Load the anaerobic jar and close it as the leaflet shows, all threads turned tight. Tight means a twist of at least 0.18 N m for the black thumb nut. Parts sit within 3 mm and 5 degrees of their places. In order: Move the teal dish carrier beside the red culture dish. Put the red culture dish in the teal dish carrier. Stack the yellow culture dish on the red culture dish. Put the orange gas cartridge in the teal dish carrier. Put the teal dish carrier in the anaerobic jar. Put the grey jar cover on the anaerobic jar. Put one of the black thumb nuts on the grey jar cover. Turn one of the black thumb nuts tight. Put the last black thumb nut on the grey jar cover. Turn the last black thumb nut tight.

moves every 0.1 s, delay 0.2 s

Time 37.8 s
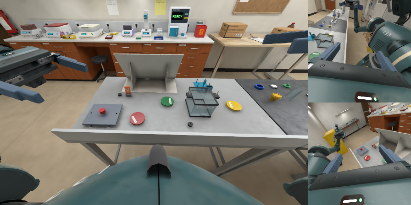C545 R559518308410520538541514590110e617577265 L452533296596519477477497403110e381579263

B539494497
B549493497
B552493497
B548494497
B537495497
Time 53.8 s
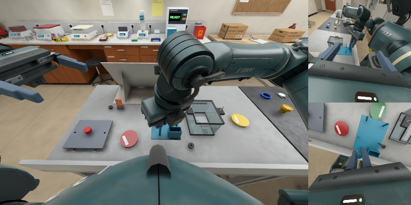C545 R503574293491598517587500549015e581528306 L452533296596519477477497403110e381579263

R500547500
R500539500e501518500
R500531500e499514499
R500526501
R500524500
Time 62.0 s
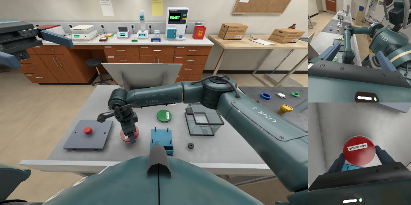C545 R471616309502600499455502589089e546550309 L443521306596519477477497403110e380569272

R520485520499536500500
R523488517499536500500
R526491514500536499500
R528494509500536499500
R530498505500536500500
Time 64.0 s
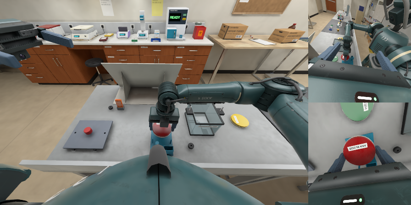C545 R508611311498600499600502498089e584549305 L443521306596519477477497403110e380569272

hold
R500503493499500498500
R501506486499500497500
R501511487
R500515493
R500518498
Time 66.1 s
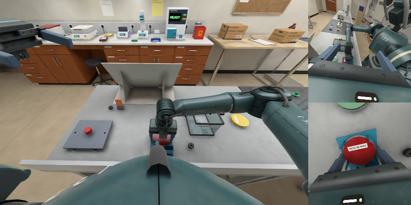C545 R509625307500600499600500497089e583556304 L443521306596519477477497403110e380569272

hold
hold
hold
R500487500
R501473500
R503463501500501500500
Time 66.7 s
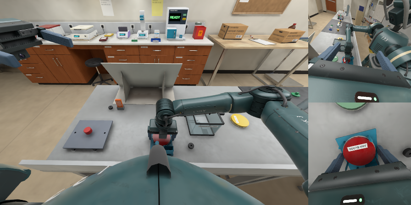C545 R509625307501600499600499497100e582556304 L443521306596519477477497403110e380568272

R507461501500503500510
R516459503500508500500
R526458506500513500500
R533459508499516500500
R536461508499518500500
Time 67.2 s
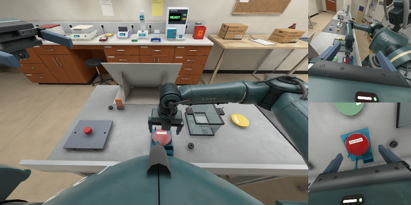C545 R512607308501600499600499492110e587547304 L443521306596519477477497403110e380568272

R538466508500519499500
R540471509500519499500
R542477510499518500500e531488475
R544481510500518500500e531489472
R546485511500519500500
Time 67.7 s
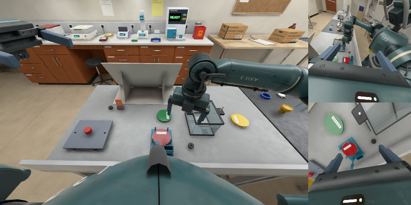C545 R529589312501600499593499463110e604537295 L443521306596519477477497403110e380569272

R548489511500519499500
R549492512500519499500
R549496511500518500500
R550499512500519500500
R550502512500519500500
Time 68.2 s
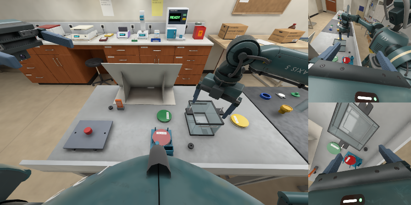C545 R556580318500600498572499431110e619535279 L443521306596519477478497403110e380569272

R549506512500518499500
R548510511500518499500
R546514511500519500500
R545517510500519500500
R543521510500519500500
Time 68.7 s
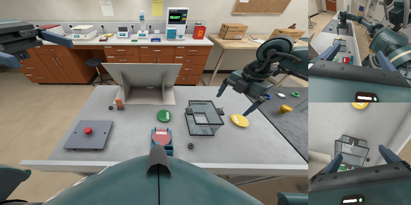C545 R580581324500600498548499412110e627537266 L443521306596519477478497403110e380569272

R541525510500519500500
R539529510500519499500
R538531509500518499500
R536534509500518500500e501504498
R533535508500518500500
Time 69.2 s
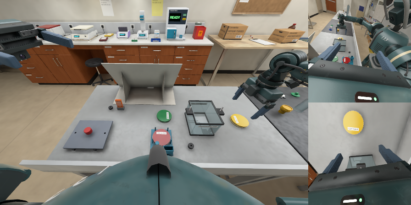C545 R605594330499600498510498401110e630541259 L443521306596519477478497403110e380569272

R527529507500514500500
R519521505501510500500
R510511503501505500500
R503503500500502499500
hold
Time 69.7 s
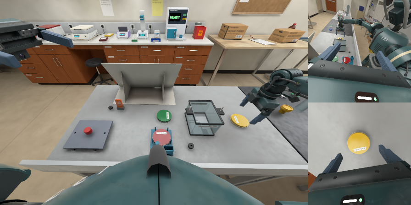C545 R620609333498600498484498401110e629543260 L443521306596519477478497403110e380569272

hold
hold
hold
hold
R497510501500499499500
R495521502500499498500
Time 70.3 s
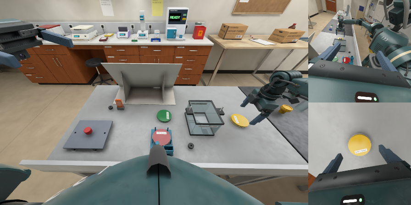C545 R621610334499600498481498402110e629544260 L443521306596519477477497403110e380569272

R495527502500499498500
R498527501
R499525500
R500521500
R500513500
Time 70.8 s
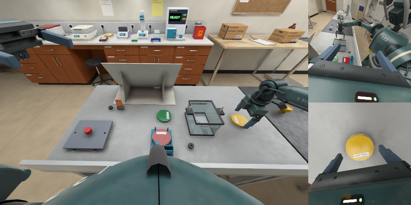C545 R620620334501600499482499402110e628546263 L443521306596519477477497403110e380569272

hold
hold
R500500500500500499475
hold
hold
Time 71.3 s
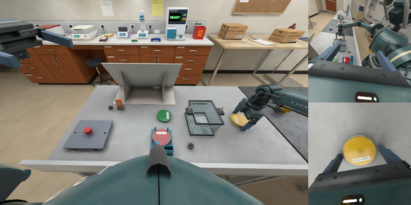C545 R620626334501600499482499402110e628548264 L443521306596519477477497403110e380569272

hold
hold
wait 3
R499486500500498500500
R497471500500495500500
R491461498500485500500
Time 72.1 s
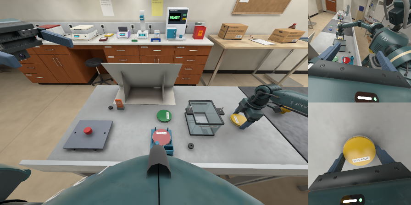C545 R620626334502600499482499402089e628548264 L443521306596519477477497403110e380569272

R485459496500475500500
R481461496500468500500
R479464496500465500500e502489497
R479466496500465500500e501489499
R479467496500465499500e500492500
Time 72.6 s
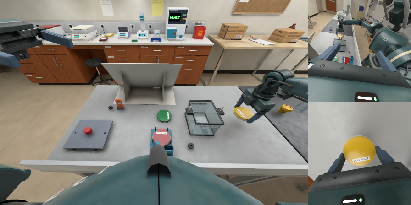C545 R614608333502600500516499401089e629543260 L443521306596519477477497403110e380569272

R478467496500464499500e499493501
R478467496500464500500e498491503
R478469496500464500500
R476470496500464500500
R474473495500464500500
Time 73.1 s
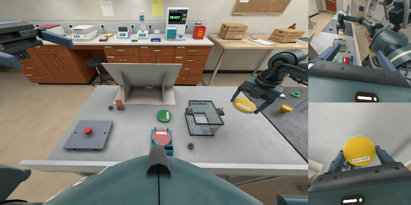C545 R603590331502600501573499432089e629539260 L443521306596519477477497403110e380569272

R473478494500464500500
R471482494500464500500
R469485494500465500500
R466489494500465500500
R465493494500464500500
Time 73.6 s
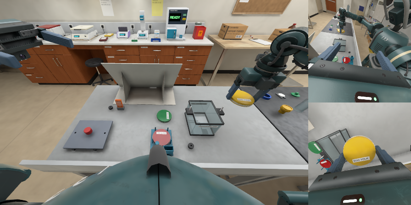C545 R589577328501600502600499492089e628536264 L443521306596519477477497403110e380569272

R463496493500464500500e491495516
R461499492500464500500e490494517
R461500492500465500500
R461500493500465500500
R461500493500465500500
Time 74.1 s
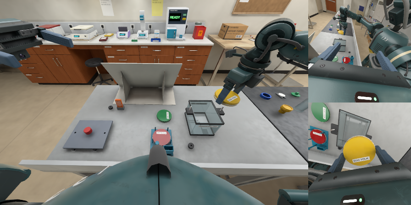C545 R570573324500600502583499555089e623533272 L444521306595519477477497403110e380569272

R461501492500465500500
R462503492500464500500
R464506493500465500500
R465509493501464500500
R467512494501465501500e481503518
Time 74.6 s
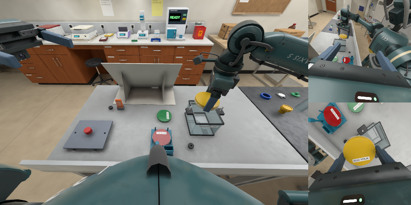C545 R549574320499600501532499595089e615533284 L444521306596519477477497403110e380569272

R469516494500464501500e481505517
R471520495500465500500e480508517
R473524495500465500500e480512516
R474527495500465500500e482514514
R476530495500464500500e482515512
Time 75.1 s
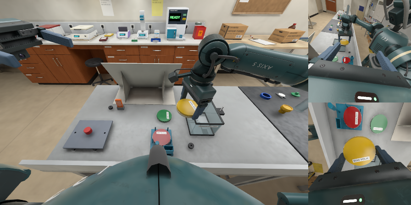C545 R531581317498600500466499594089e604536294 L443521306596519477477497403110e380569272

R477531495501464500500
R477531495501464500500
R477531495500465500500
R477530496500466500500
R479528497501468500500
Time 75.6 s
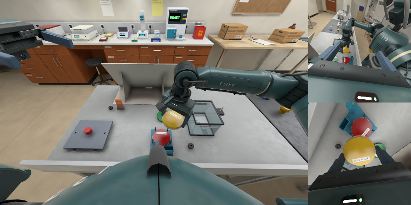C545 R518597314499600499415500553089e593544301 L443521306596519477477497403110e380569272

R483523497501474500500
R489516497500482500500
R494507499500491501500
R498502500
R500500500500500500500
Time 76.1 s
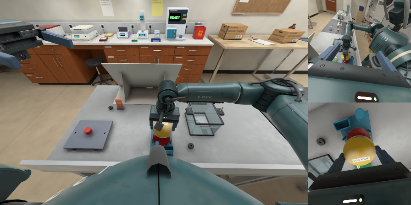C545 R509610312500600498400500505089e584551305 L444521306596519477477497403110e380569272

hold
hold
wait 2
R501503493501500498500
R501508488501500496500
R500513489501500497500
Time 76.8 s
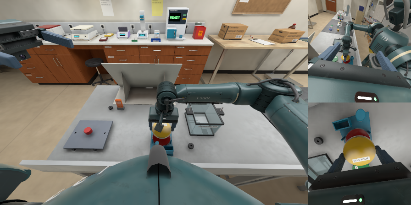C545 R508611312500600498400500502089e583551305 L443521306596519477477497403110e380569272

R499516495
R500518498
R500518500
R500513500
R500506500
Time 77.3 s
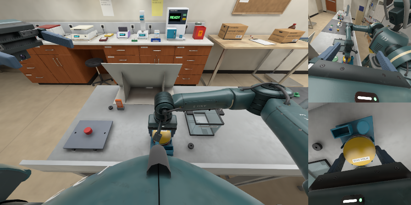C545 R508618308503600500400503502089e581554305 L443521306596519477477497403110e380569272

R500502500
hold
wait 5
R501501500500500499511
hold
hold
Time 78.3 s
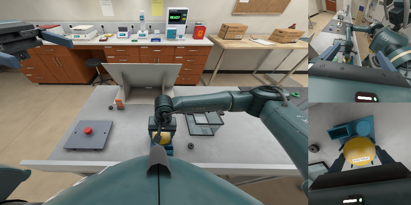C545 R508621308503600500400503502089e581556305 L443521306596519477477497403110e380569272

hold
hold
hold
R500486500 L504505504497499503460
R500472500500501500500 L510511509493497506460
R502463500500504500500 L515517514489494510460
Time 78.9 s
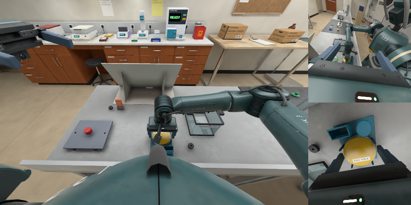C545 R509621308504600500400504502100e581556305 L444521306595519477478497403110e380569272

R504461499499508500500 L517522517487492513460
R508465500497516500500 L518526520486490514463
R513472502496524501500 L518528520486490515500
R516477503495531501500 L518531520486489516500
R518480503495534502500 L517533520486487517500
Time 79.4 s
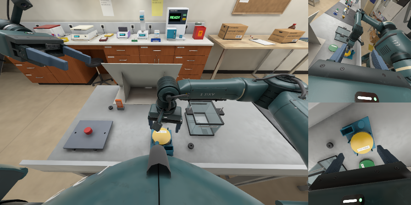C545 R511603308503600497402503520100e584547305 L452533315592535484494472404070e380566274

R518482503495535503500e525492488 L515535520486485518500
R518483503496535503500 L513536520487484518500
R518484504497535504500 L511539520488483518500
R518485504497535504500 L508541520488481519500
R519485504497535504500 L505542521490480520500
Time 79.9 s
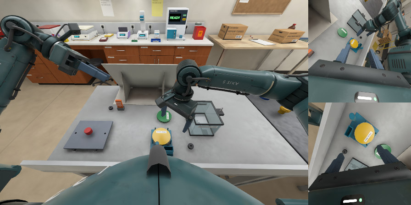C545 R519594310495599490428503569100e596544300 L460550325582557492525453415055e381562278

R519485505498534505500 L502543521491478520500
R520486506499535505500 L497545522493476521500
R521486506499535505500 L492545522496474521500
R521487507499535505500 L486544523499472522500
R521487507500534505500 L482542523502472521500
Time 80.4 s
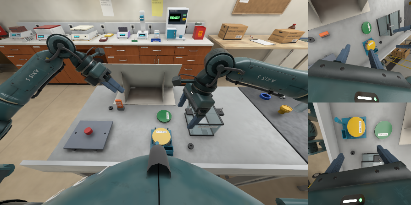C545 R529586312481598495484502599100e610542289 L461573336556583506570457443055e385561283

R522487507501534504500e520492474 L477538523506472520500
R522487507502535504500 L474533521508474518500
R523488507503535504500 L477523517508479514500
R524489508503535504500 L483514512507486509500
R525490508503535504500 L490507506505493505500
